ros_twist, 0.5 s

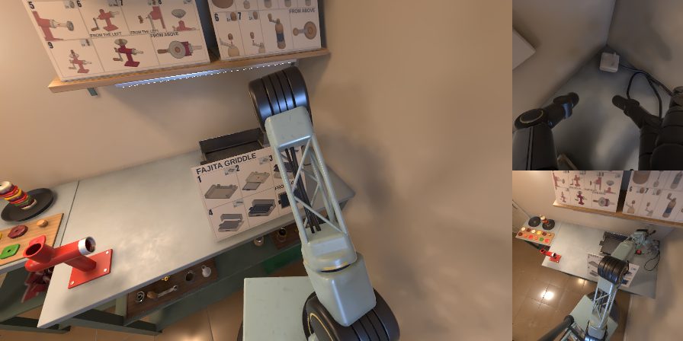R 962 58 78, 48 -29 -83, -47 -88 4, 59, tips 0 -45 176, 30 124 158, 0 36 177, -30 123 158. Base. Camera 21 201 703, 69 -2 -72, -3 -100 0

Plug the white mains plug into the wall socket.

twist: {linear: {x: 0.011, y: -0.029, z: 0.004}, angular: {x: 0.00, y: -0.02, z: -0.19}}
gripper: {position: 0.077}
thumb: {thumb_x: 0.000, thumb_y: -0.014, thumb_z: 0.000}
index: {index_x: 0.000, index_y: 0.000, index_z: 0.000}
middle: {middle_x: 0.000, middle_y: 0.015, middle_z: 0.001}
ring: {ring_x: 0.000, ring_y: 0.000, ring_z: -0.002}
cmd_vel: {linear: {x: 0.000, y: 0.000}, angular: {z: 0.000}}
